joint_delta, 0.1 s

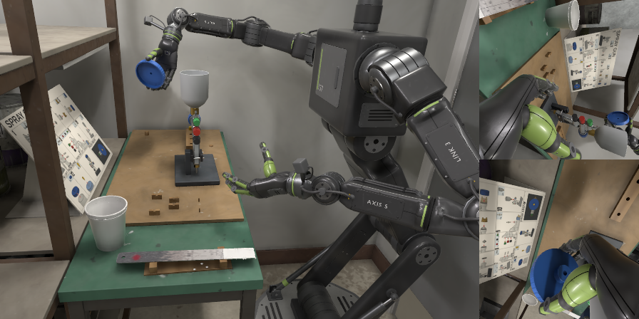R joints 100 60 -92 78 -66 70 -56, 590 -298 324, 40 85 -33, 3 -37 -93, 92, tips 15 -5 125, 21 102 125, 4 103 125, -13 99 122, -28 105 102. L joints -28 47 -18 135 16 -7 146, 336 105 177, 37 -89 28, -76 -11 64, 96, tips 15 13 123, 21 -106 124, 4 -107 125, -13 -107 122, -28 -104 102. Torso joints 455. Base. Camera 488 898 534, -16 -90 -40, -99 15 4

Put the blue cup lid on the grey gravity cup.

R512502526491492534352485t501518502i499485503m500498500r500497501l500501499 Lt500500500i500499500r500501500l500500501 B500500500
